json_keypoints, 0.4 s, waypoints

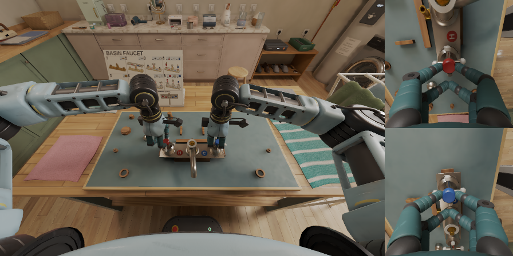R 399 -86 117, 0 0 -100, -100 8 0, 17, tips 19 -17 130, 19 17 131, -19 6 126, -19 -4 126. L 403 120 119, 0 0 -100, -99 11 0, 17, tips 19 17 130, 19 -17 131, -19 -5 126, -19 5 126. Base. Head 0 51. Camera 130 -1 534, 63 0 -78, 0 -100 0
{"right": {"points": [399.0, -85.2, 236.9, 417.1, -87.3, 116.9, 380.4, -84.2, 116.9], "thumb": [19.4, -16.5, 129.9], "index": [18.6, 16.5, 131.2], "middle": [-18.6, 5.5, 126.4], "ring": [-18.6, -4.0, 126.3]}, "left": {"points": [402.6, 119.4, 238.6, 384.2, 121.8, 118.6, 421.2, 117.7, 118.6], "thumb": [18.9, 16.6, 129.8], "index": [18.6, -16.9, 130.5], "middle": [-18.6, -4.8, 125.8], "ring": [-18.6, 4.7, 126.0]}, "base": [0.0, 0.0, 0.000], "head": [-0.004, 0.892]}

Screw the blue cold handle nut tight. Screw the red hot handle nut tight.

{"right": {"points": [398.6, -84.1, 238.0, 409.3, -85.3, 118.0, 387.2, -83.4, 118.1], "thumb": [19.4, 10.5, 115.9], "index": [14.6, -27.5, 96.2], "middle": [-18.6, -22.5, 104.7], "ring": [-18.6, 24.3, 105.1]}, "left": {"points": [405.8, 119.8, 239.1, 394.9, 122.0, 119.1, 416.6, 116.5, 119.1], "thumb": [18.8, -14.1, 112.9], "index": [18.6, 26.0, 99.5], "middle": [-18.6, 24.9, 103.0], "ring": [-18.6, -25.1, 103.1]}, "base": [0.1, 0.1, 0.001], "head": [-0.010, 0.889]}
